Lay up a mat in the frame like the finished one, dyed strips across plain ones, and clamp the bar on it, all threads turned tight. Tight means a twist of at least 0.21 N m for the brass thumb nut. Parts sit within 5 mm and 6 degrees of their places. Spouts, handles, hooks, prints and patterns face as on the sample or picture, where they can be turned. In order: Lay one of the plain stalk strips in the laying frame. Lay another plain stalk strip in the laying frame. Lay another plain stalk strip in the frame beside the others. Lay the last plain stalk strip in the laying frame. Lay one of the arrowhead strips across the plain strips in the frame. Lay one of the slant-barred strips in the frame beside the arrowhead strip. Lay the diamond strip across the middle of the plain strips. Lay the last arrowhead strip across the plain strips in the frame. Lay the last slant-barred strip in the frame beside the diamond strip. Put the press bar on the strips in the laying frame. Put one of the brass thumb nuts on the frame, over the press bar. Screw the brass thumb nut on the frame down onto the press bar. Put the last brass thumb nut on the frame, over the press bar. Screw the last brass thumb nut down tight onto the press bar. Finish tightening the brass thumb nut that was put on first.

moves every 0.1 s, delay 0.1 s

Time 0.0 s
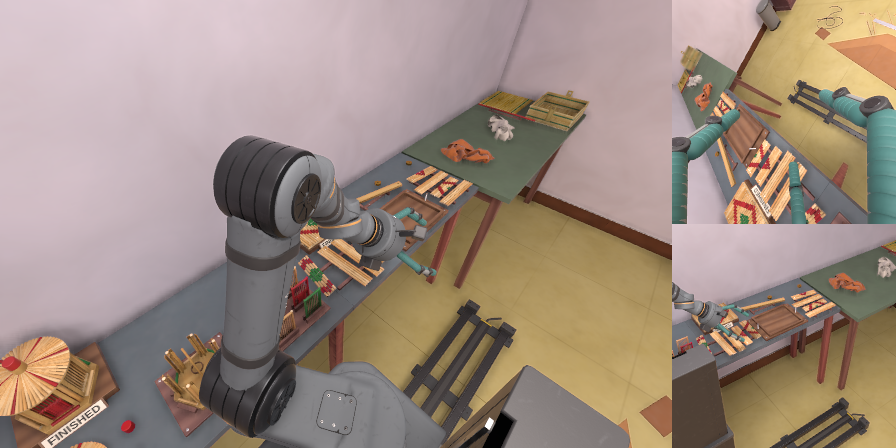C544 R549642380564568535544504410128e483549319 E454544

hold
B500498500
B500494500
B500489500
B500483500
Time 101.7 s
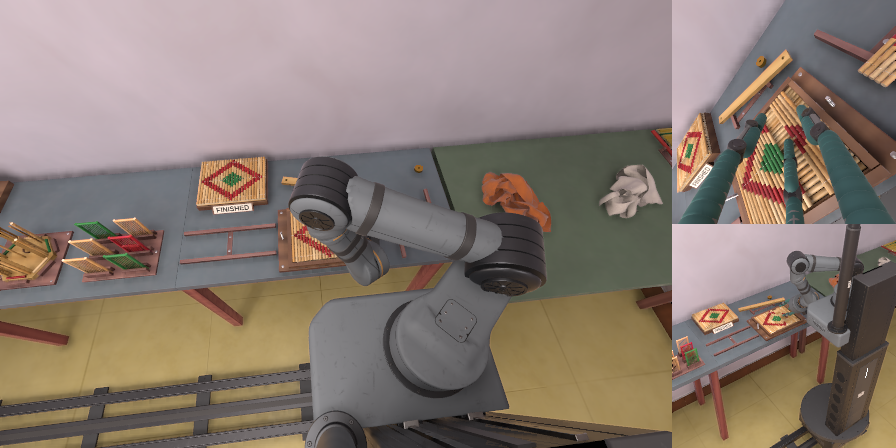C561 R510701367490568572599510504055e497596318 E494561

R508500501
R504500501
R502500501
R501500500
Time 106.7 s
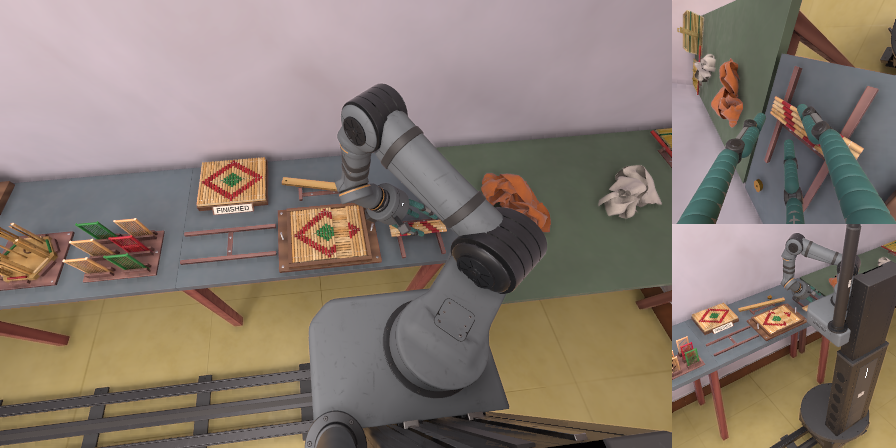C561 R565703368573567509477537410058e516595356 E494561

R500511500
R500507500
R499504500
R499502500
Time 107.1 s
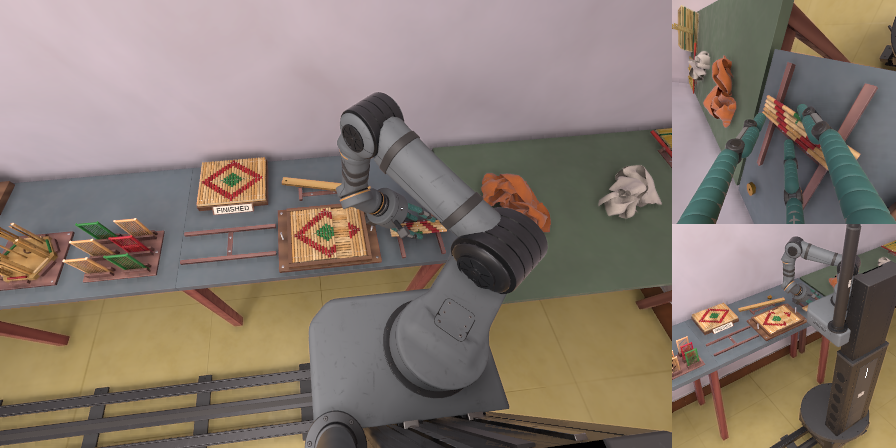C561 R565707368573568509477537410058e515598356 E494561

R500501500
hold
R500500500500500500487
hold
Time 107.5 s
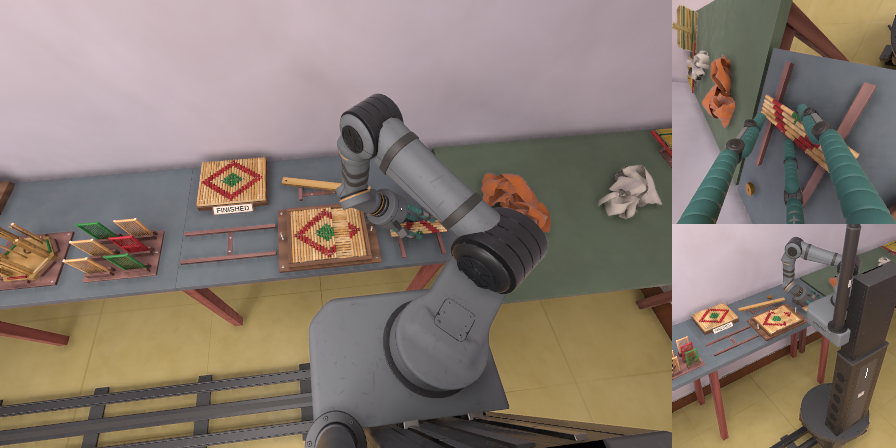C561 R565708369573568509477537410058e515599356 E494561

hold
hold
hold
hold
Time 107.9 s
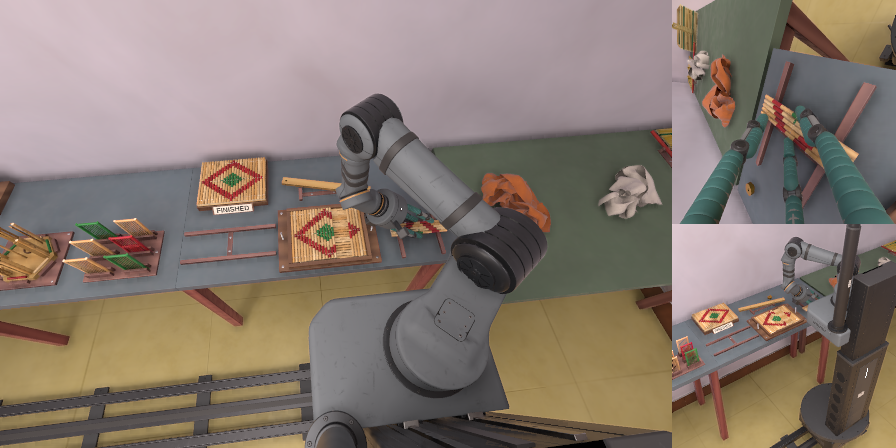C561 R565708368573568509477537410050e515599356 E494561

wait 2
R500494500
R500486500
R496477500500503500500
R492471499500506500500
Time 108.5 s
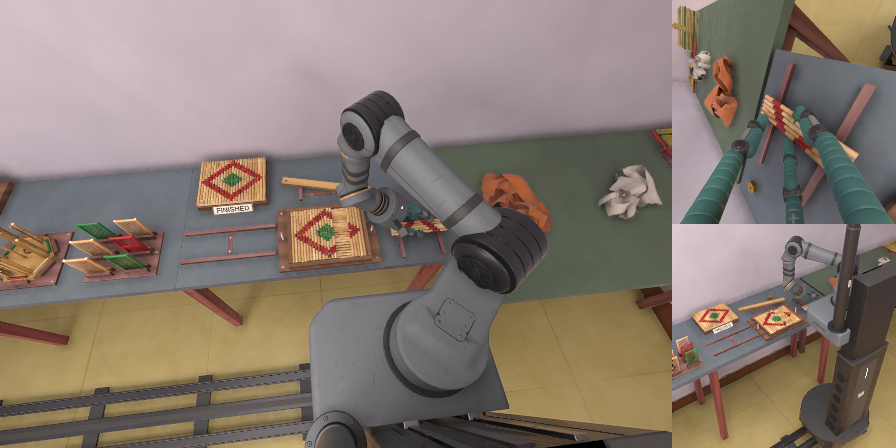C561 R565704368573568509477537410050e516593356 E494561

R485474499500512499500e499479502
R480482498500517499500
R476490497499519499500
R474495498499519500500
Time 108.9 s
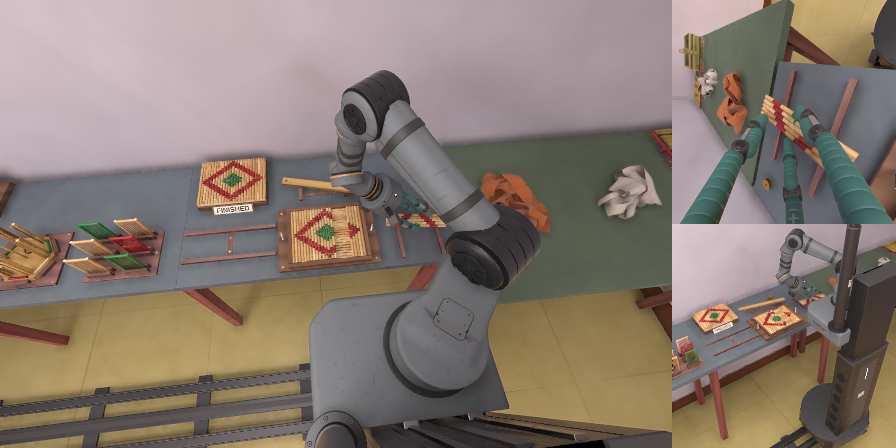C561 R558694368573568495460537416050e514588359 E494561

R474498497500519500500
R474499497500520500500
R474500497500519500500
R474500498500519500500
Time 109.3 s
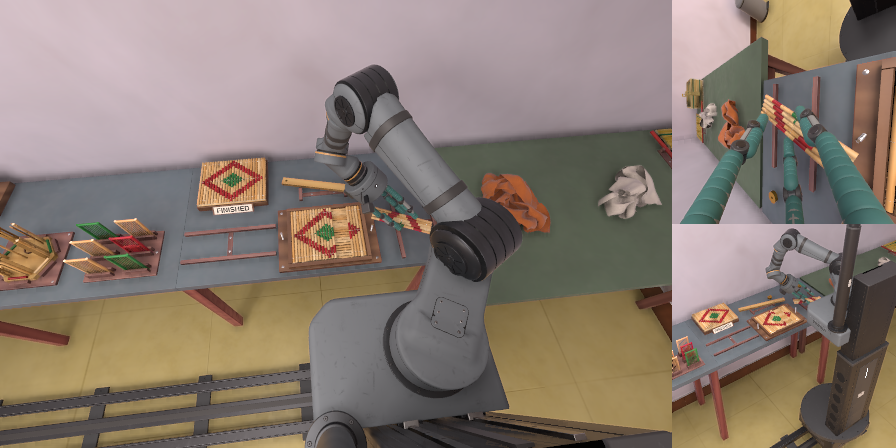C561 R546693367569568474437537431050e511591365 E494561

R474500498500519500500
R474500498500519500500
R474501497500519500500
R474501497500519500500
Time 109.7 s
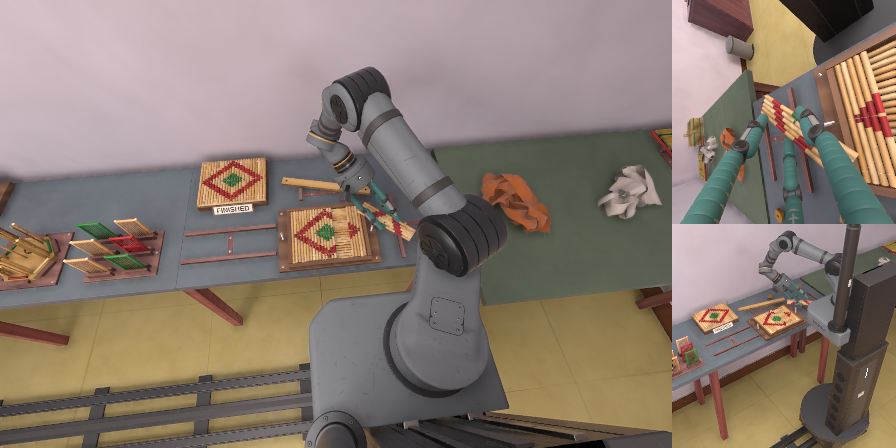C561 R535693365558568455420537452050e510596370 E494561

R474500497500519501500
R474500498500519501500
R475500498500519500500
R474501498500520500500
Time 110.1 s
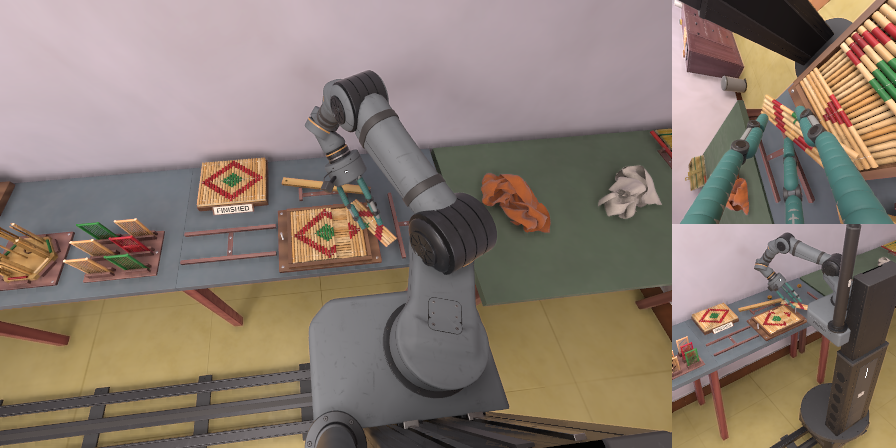C561 R524693364543568440410536476050e510600374 E494561

R473501498500520500500
R474500498500519501500
R474501497500519501500
R474502497500519500500
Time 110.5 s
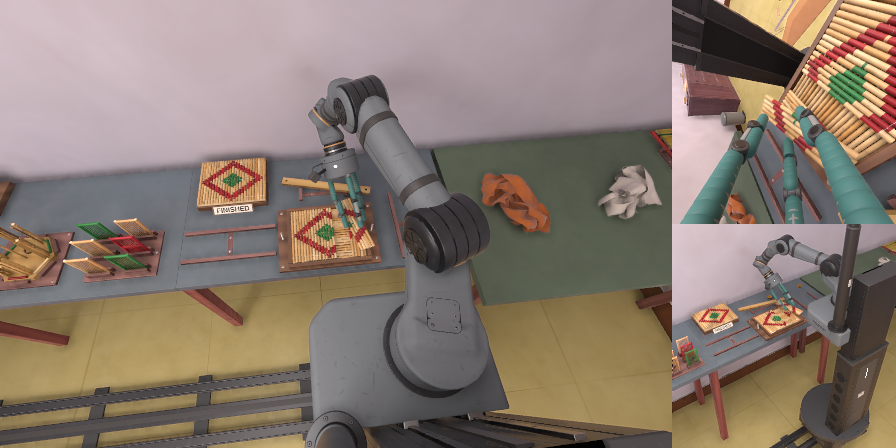C561 R512693363524568430407536503050e513603376 E494561

R473505498500516500500
R474508499501512501500
R481511498501507500500
R491511499
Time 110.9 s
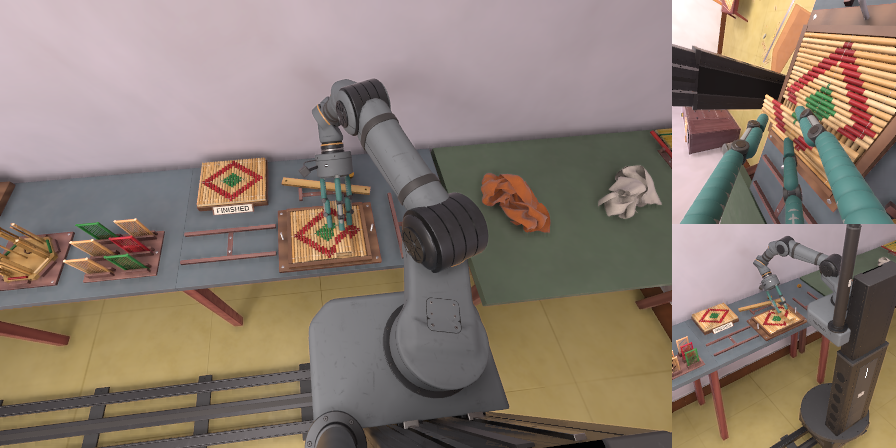C561 R501696362509568427410536523050e512606376 E494561

R497508500
R499503501500500501500
hold
hold
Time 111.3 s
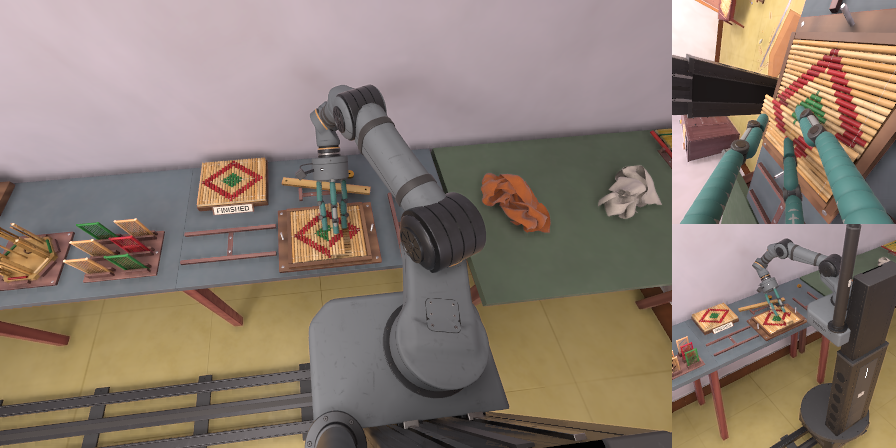C561 R500698362508568427410536524050e511608376 E494561

hold
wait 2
R501502500500500502500
R502504501500500504500
R503506501500500507500
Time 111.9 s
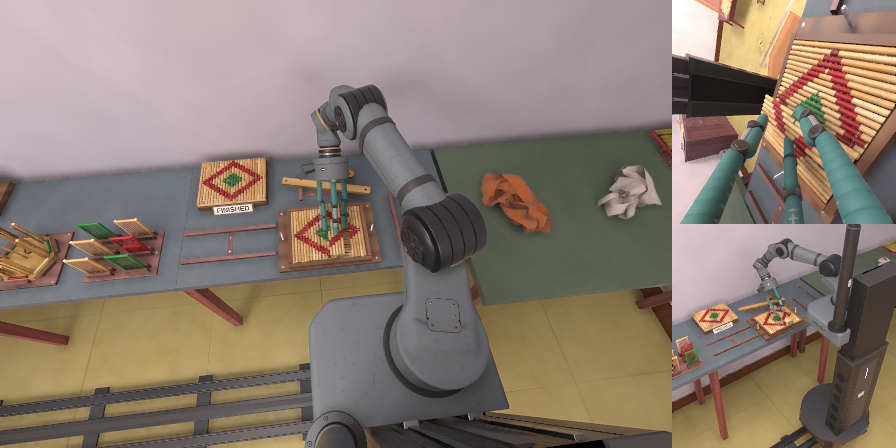C561 R500699362506568427409534524050e513609377 E494561

R504508501500500508500
R503508500500500506500
R501507500500500503500
R500505501
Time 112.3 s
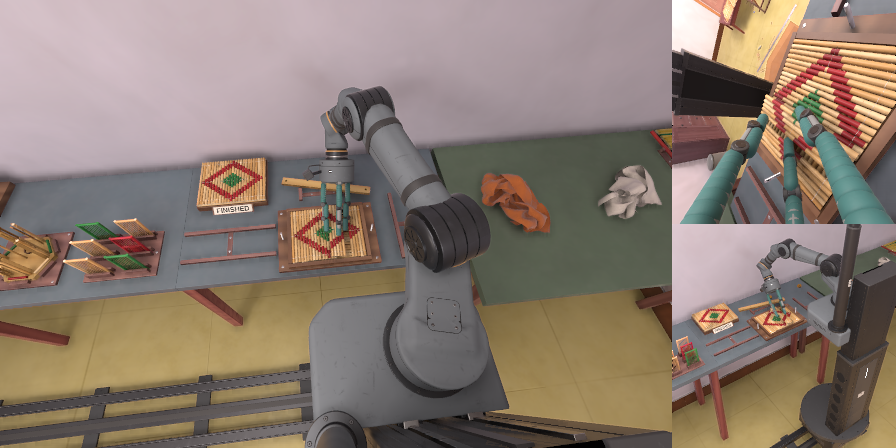C561 R501702362500568427406526523050e516610378 E494561

R500504501500499501510
R500502500500499500505
R500500499500500500500
hold
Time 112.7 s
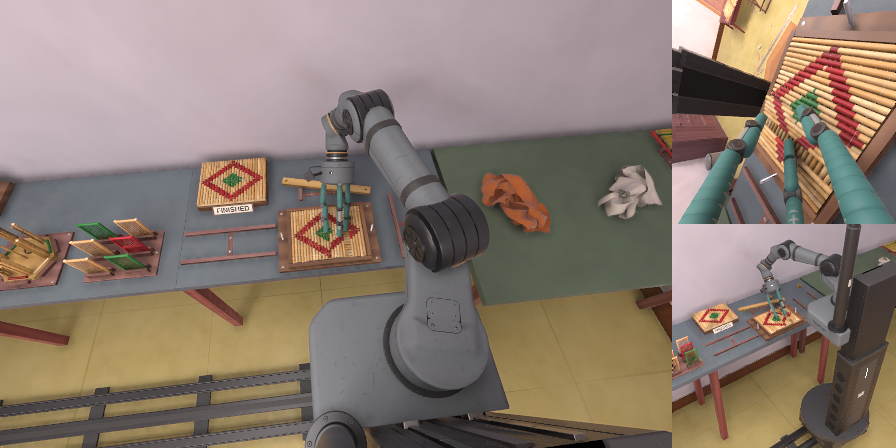C561 R501703362500568427406525523055e516611378 E494561

R500500500500501499500
R499498499500505495500
R498496498500509490500
R498496497500511488500
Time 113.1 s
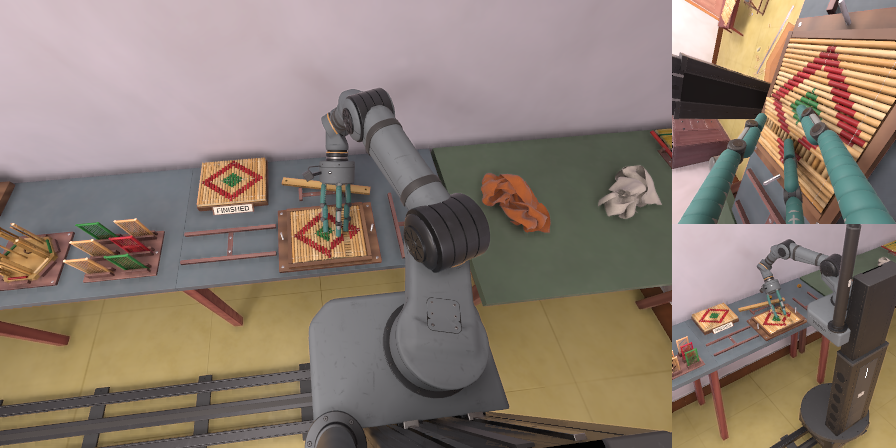C561 R501702362500568427410532529055e516610377 E494561

R498497497500511488500
R503498499500507492500
R508499500
R511500501
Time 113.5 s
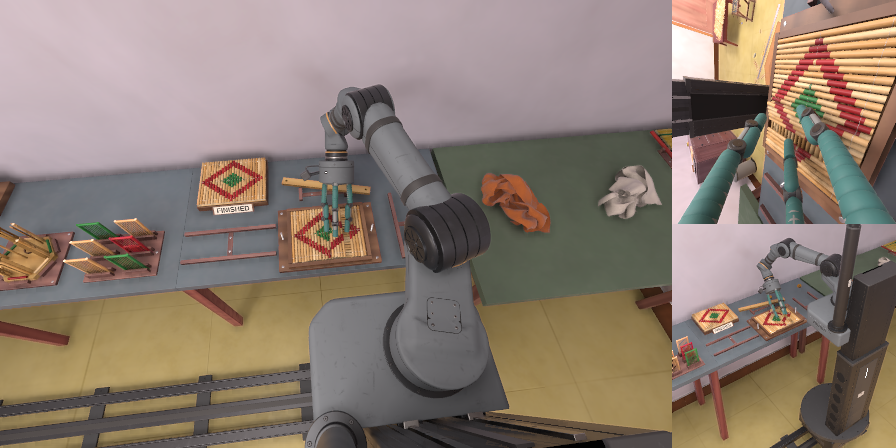C561 R502702361501568427418542538055e516608377 E494561

R511500501
R509500501
R506500501
hold
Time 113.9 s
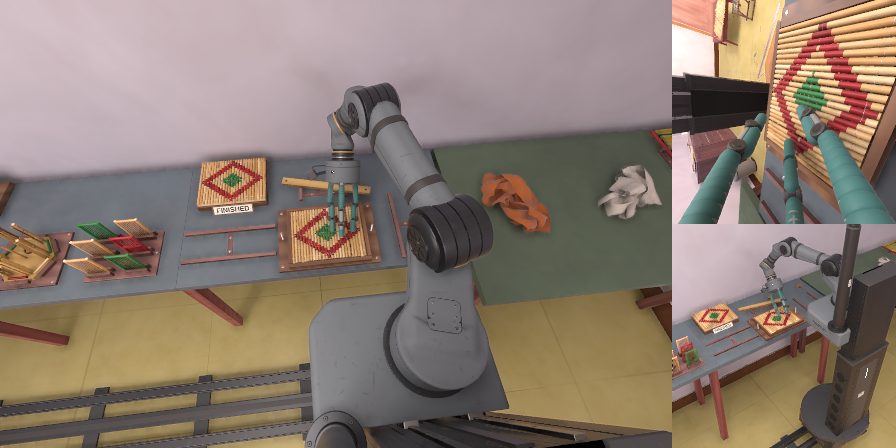C561 R505702361500568427418542538055e519608378 E494561

hold
hold
R497499500
R495498500
R495494501
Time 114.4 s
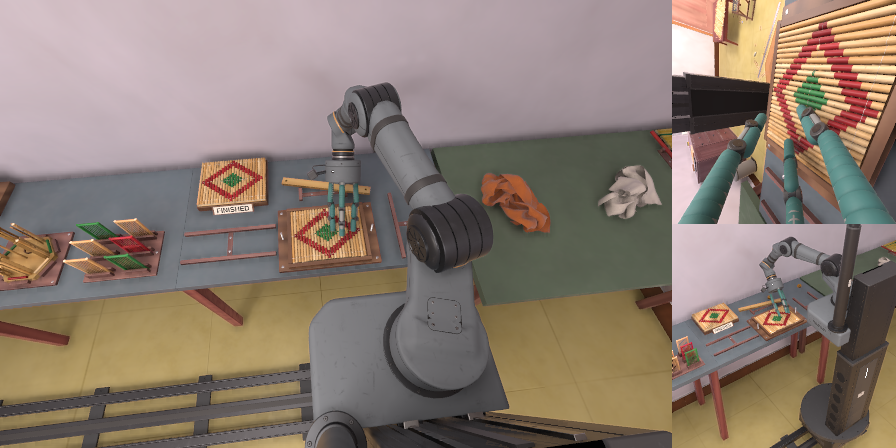C561 R505701362501568427418542538055e518608378 E494561

R497490503
R496488512502498500500
R494489521504495500494
R492493524507491500500
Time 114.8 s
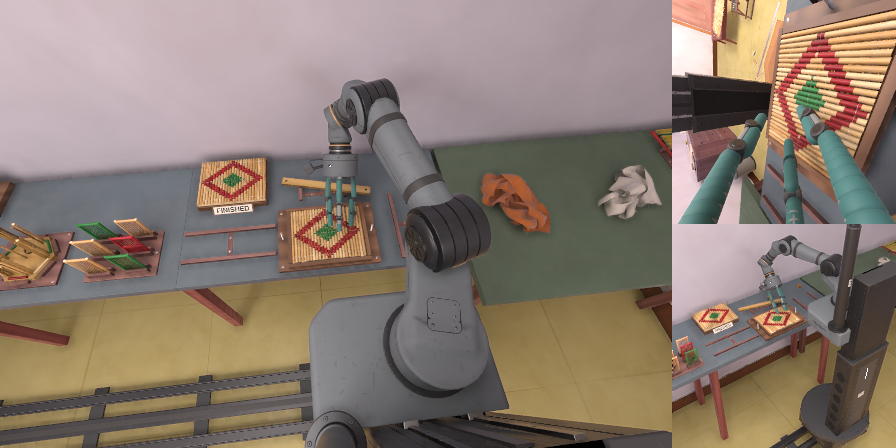C561 R503696367503570429416540537055e516606378 E494561

R493497521509488501500
R493498520511485501500
R494499520512485502500
R493500520512486503500
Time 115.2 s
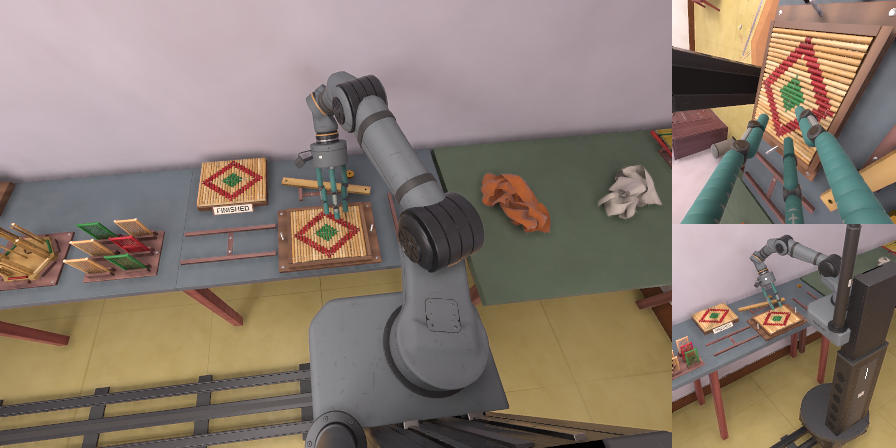C561 R500695376514580442409534525049e510601375 E494561

R495500520511486503500
R495500520511485503500
R494500520511485504500
R493500520511486505500
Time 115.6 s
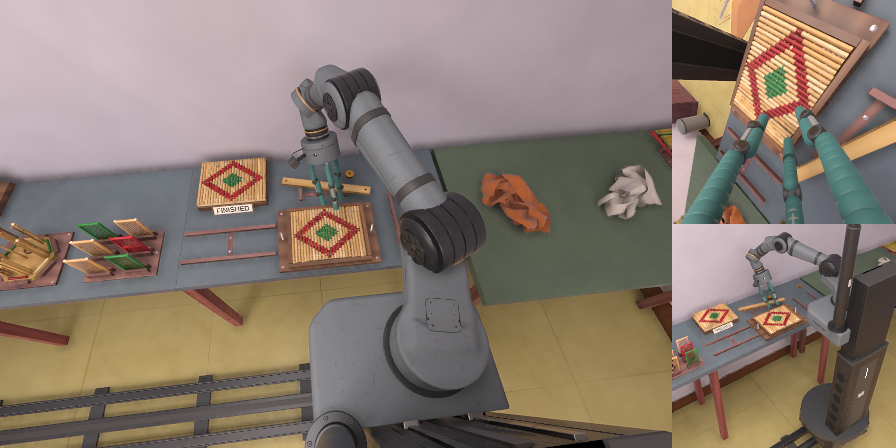C561 R497696384521589460404526509049e506596372 E494561

R494499520510486506500e503490491
R495500520510486506500
R496500521510486507500
R495501521510486507500
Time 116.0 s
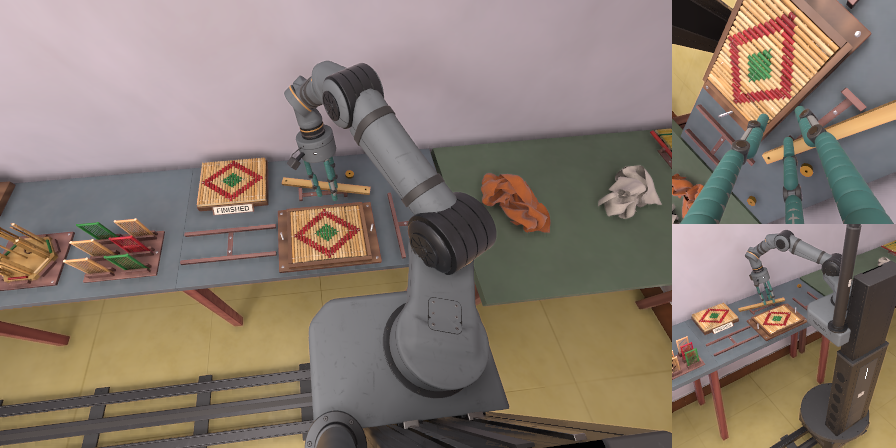C561 R495696393519596479402517491049e508592368 E494561

R495501521509486508500
R495503520508485508500
R496505520508486508500
R496509519507488507500
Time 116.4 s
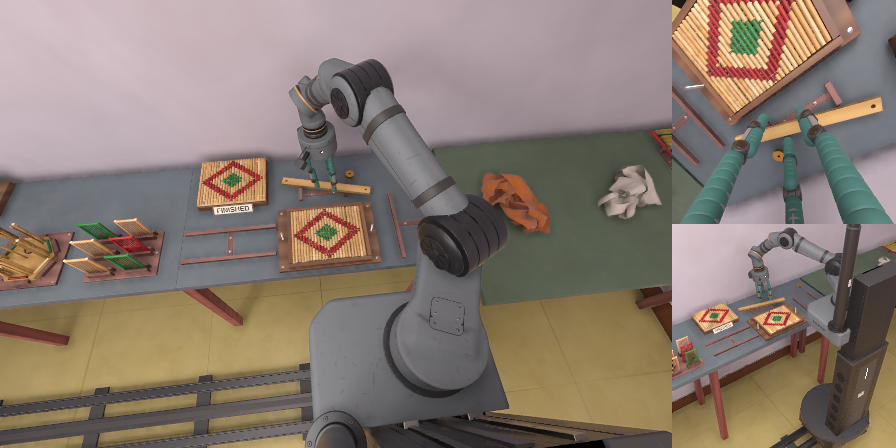C561 R492697402510599494404508472049e511589366 E494561

R496512517505491506500
R497513511502495504500
R499512505
R500508501
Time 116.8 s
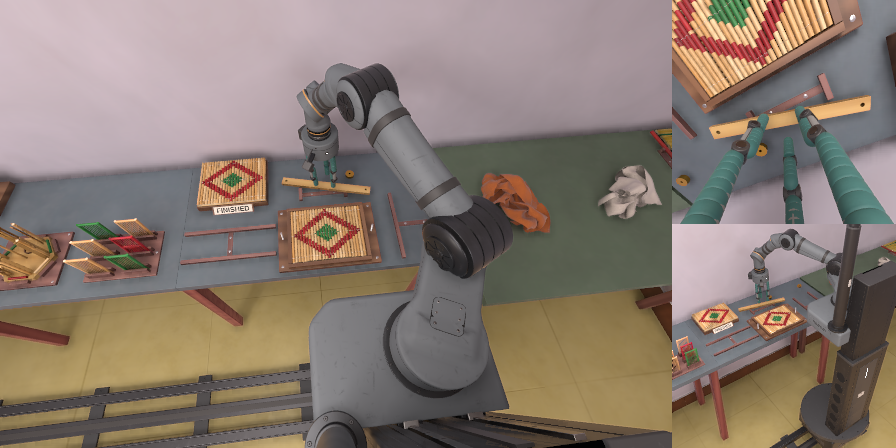C561 R491702407505600498407504464049e513593368 E494561

hold
hold
hold
hold
R499503500
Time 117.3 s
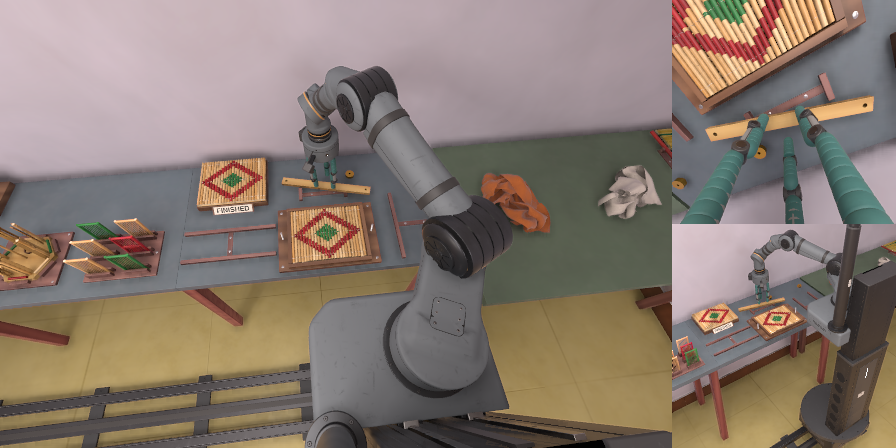C561 R491703407505600499407504464049e513593368 E494561

R499507500
R499511500501501500500
R499514500
R500513499
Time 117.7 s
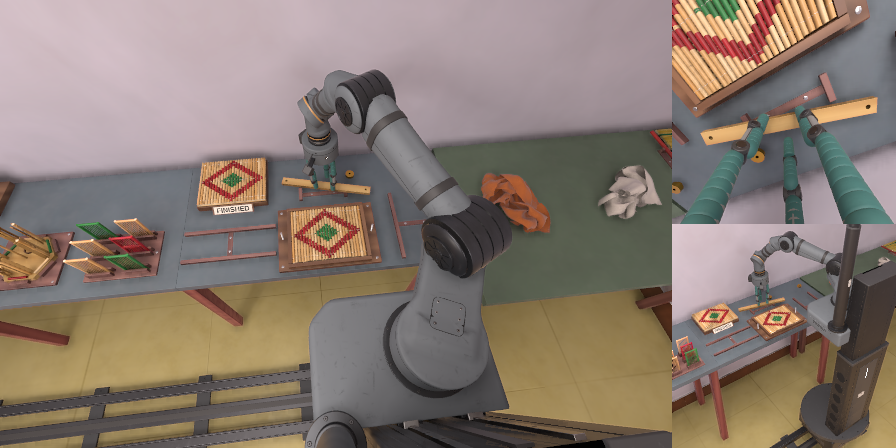C561 R491707407505600499406504465049e512597368 E494561

R500510500
R500507500
R500505500
R499502500
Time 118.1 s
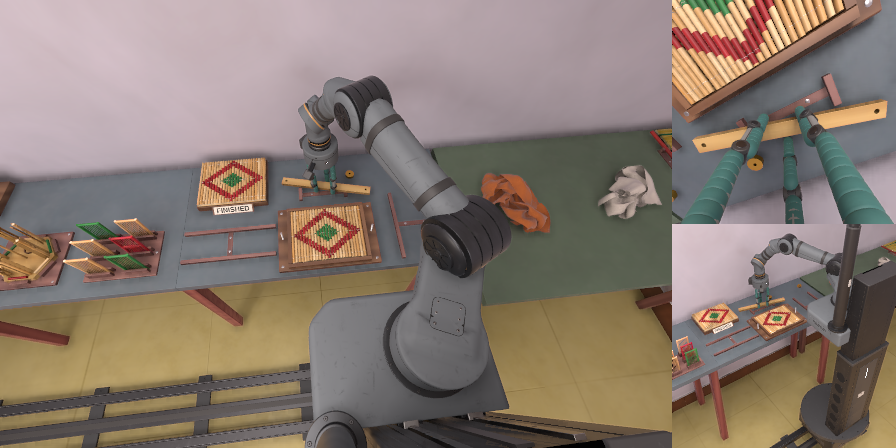C561 R491711407505600499406504465049e512599369 E494561

hold
R500500500500500499485
hold
hold
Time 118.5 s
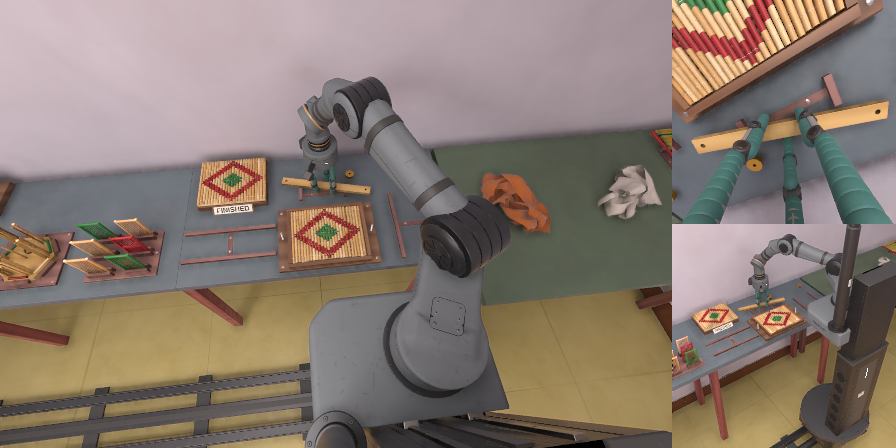C561 R491711407506600499406505465041e511599369 E494561

hold
hold
hold
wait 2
R500494500
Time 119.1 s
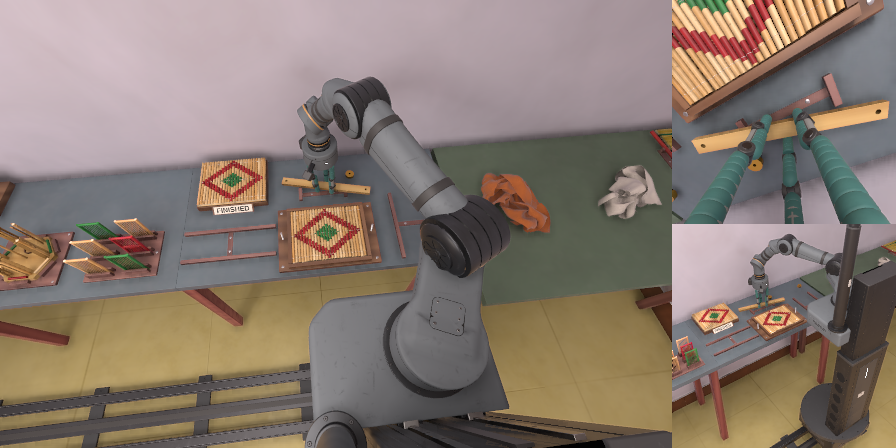C561 R491711407506600500406505465039e511599369 E494561

R500486499
R500474497500499501500
R501465493500498501500
R502462480500495501500e511466481
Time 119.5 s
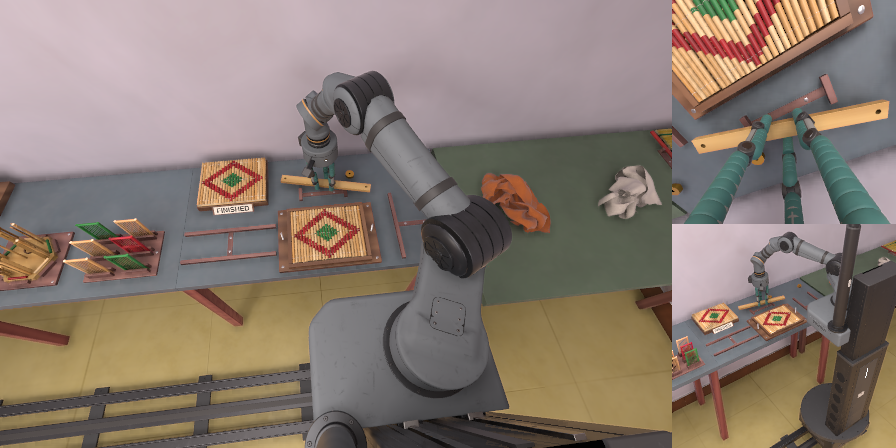C561 R491703406505600500407504464039e513591366 E494561

R503467464499492501500
R504479452499491501500
R504491446499491502500
R504499444499491502500
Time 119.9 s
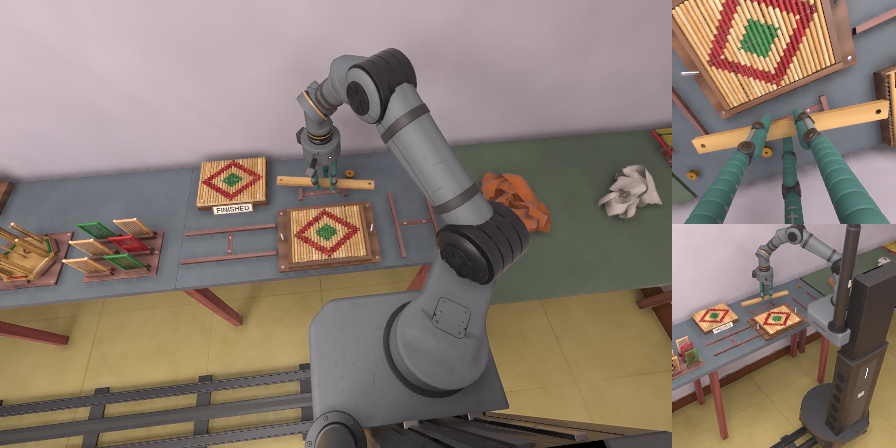C561 R492691390502600501412503453039e518576353 E494561

R504500444499491501500
R504500450498492501500
R503500458498494501500
R502501471499496501500
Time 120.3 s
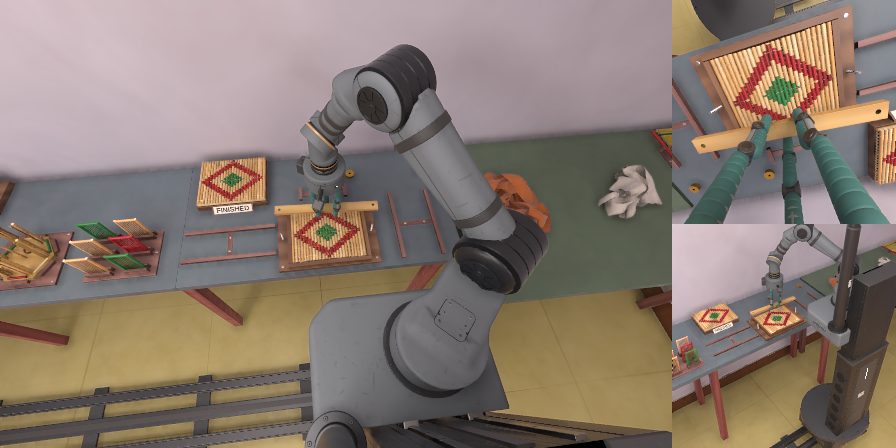C561 R494690368500600501418501443039e520569342 E494561

R501501481
R501500491
hold
R500500500499500500500
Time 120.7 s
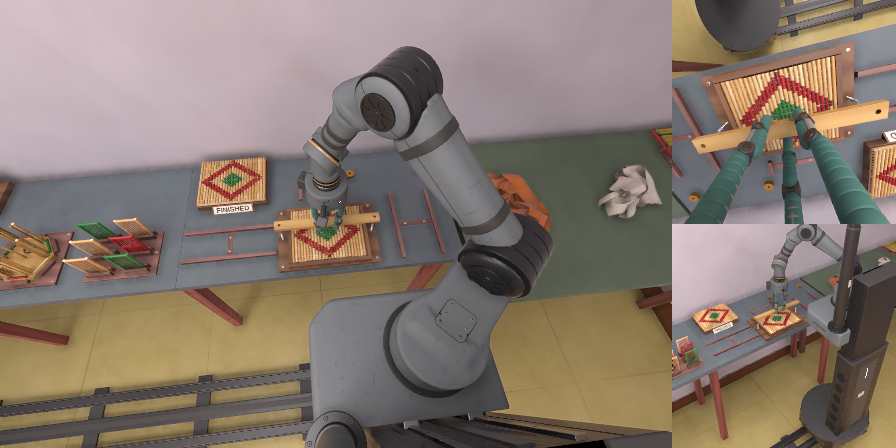C561 R494691361499600501420500440039e520568339 E494561

hold
hold
hold
hold
R500503500e500505499
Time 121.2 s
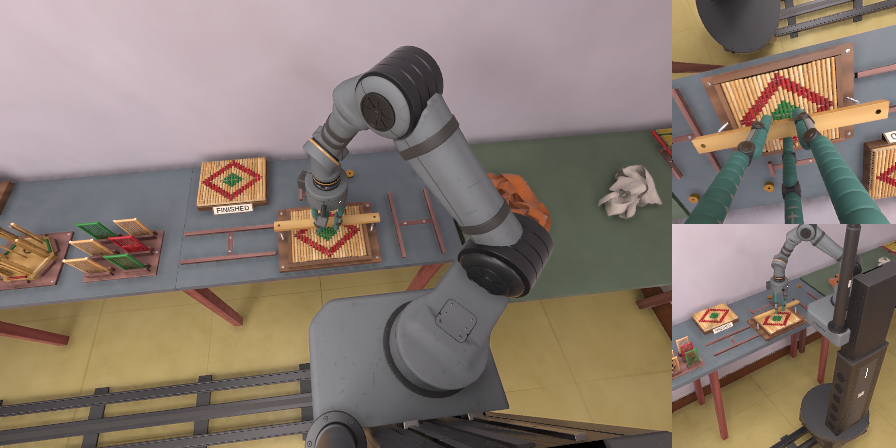C561 R494691360499600500420499440039e520568339 E494561

R499508500
R499513500499500499500
R499516500
R499514500499500500500
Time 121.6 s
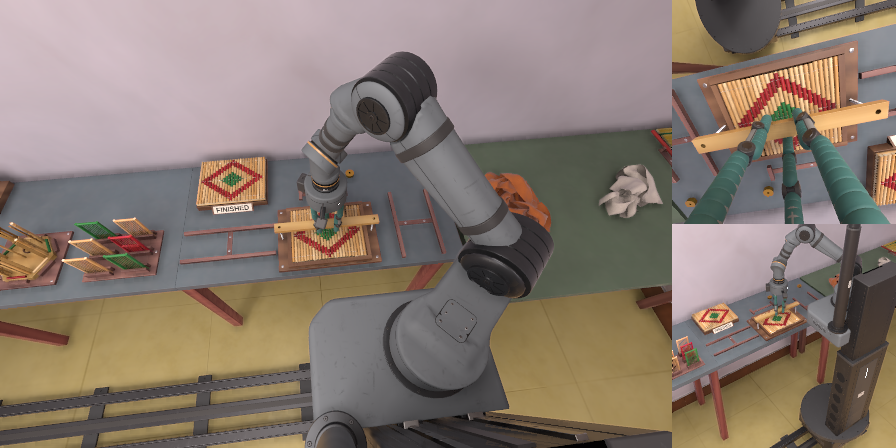C561 R494695360500600499420500440039e518572340 E494561

R500509500
hold
hold
R500500500
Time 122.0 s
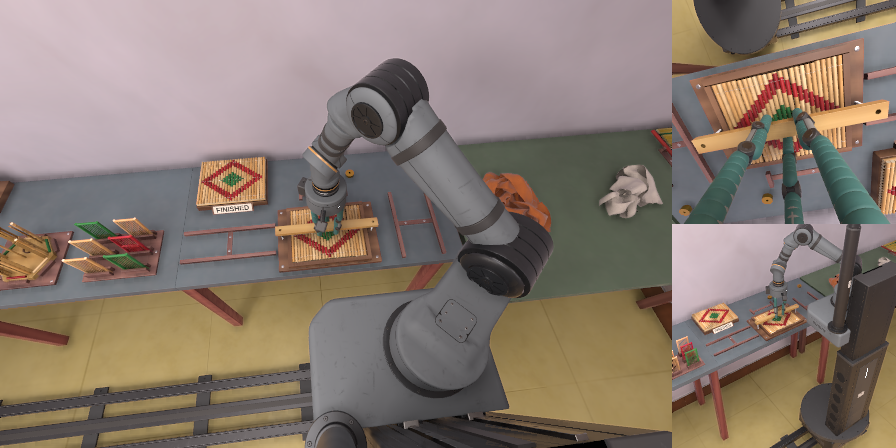C561 R494698360500600499420499440039e517574341 E494561

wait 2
R500502500
R500504500
R500505500
R500505500
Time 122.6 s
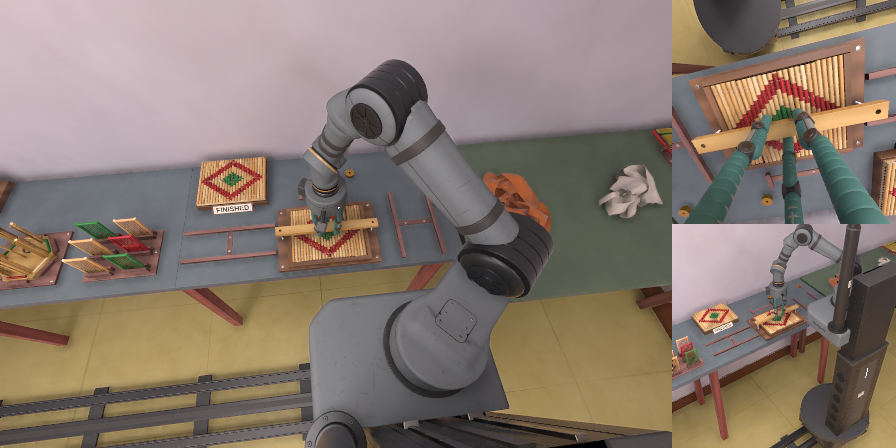C561 R494699360500600499420499440039e517575342 E494561

R500505500
R500505500
R500506500
R500506500
